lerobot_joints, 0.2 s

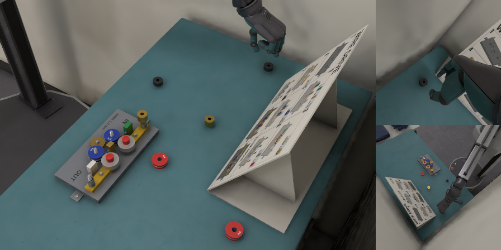R joints -30 85 264 -9 -49 15, 787 425 81, -1 -1 -100, 94 33 -1, 20, tips 15 21 122, 15 75 123, 6 36 86, -8 31 78, -18 32 70. Torso joints 703. Base. Camera 1230 -417 890, -41 48 -77, 75 66 1
{"j1.pos": -30.4, "j2.pos": 84.7, "j3.pos": 264.2, "j4.pos": -9.1, "j5.pos": -49.3, "j6.pos": 14.9, "grip.pos": 21, "thumb_x.pos": 14.9, "thumb_y.pos": 20.7, "thumb_z.pos": 121.8, "index_x.pos": 15.2, "index_y.pos": 74.8, "index_z.pos": 122.8, "middle_x.pos": 6.2, "middle_y.pos": 36.3, "middle_z.pos": 86.4, "ring_x.pos": -8.3, "ring_y.pos": 31.0, "ring_z.pos": 77.7, "little_x.pos": -18.4, "little_y.pos": 32.4, "little_z.pos": 70.1, "t1.pos": 702.8, "forward.pos": 0.0, "left.pos": 0.0, "turn_left.pos": 0.0}

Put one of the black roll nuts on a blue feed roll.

{"j1.pos": -30.7, "j2.pos": 82.8, "j3.pos": 277.0, "j4.pos": -6.4, "j5.pos": -46.7, "j6.pos": 10.4, "grip.pos": 21, "thumb_x.pos": 14.2, "thumb_y.pos": 20.6, "thumb_z.pos": 122.0, "index_x.pos": 14.9, "index_y.pos": 74.6, "index_z.pos": 122.8, "middle_x.pos": 6.2, "middle_y.pos": 35.8, "middle_z.pos": 85.7, "ring_x.pos": -8.2, "ring_y.pos": 30.7, "ring_z.pos": 76.5, "little_x.pos": -18.0, "little_y.pos": 32.0, "little_z.pos": 69.9, "t1.pos": 702.8, "forward.pos": 0.1, "left.pos": 0.1, "turn_left.pos": 0.0}
